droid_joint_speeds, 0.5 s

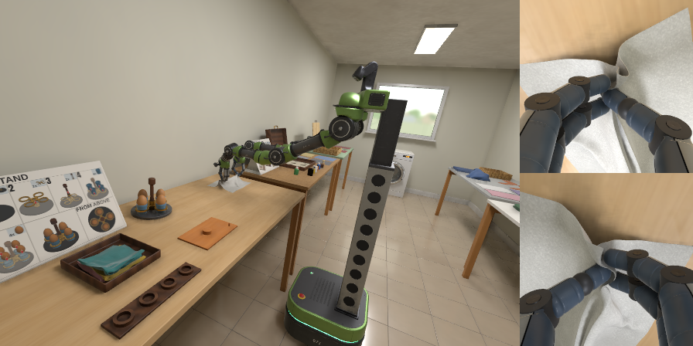R joints -9 54 36 12 -51 162, 813 -87 875, 0 1 -100, -92 -39 -1, 0, tips 0 -5 141, 12 6 144, -12 8 145. L joints -7 53 40 12 -54 162, 809 116 874, -1 0 -100, 93 -37 -1, 0, tips 0 5 145, 12 -5 147, -12 -3 147. Torso joints 581. Base. Camera -61 1470 1381, 39 -88 -26, -90 -43 11

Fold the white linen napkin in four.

[0.00, -0.01, 0.05, 0.00, -0.04, 0.01, 1.00, 0.000, 0.000, 0.000, 0.000, 0.000, 0.000, 0.000, 0.000, 0.000, 0.00, 0.01, 0.01, 0.00, -0.02, 0.01, 1.00, 0.000, 0.000, 0.000, 0.000, 0.000, 0.000, 0.000, 0.000, 0.000, 0.089, 0.000, 0.000, 0.000]
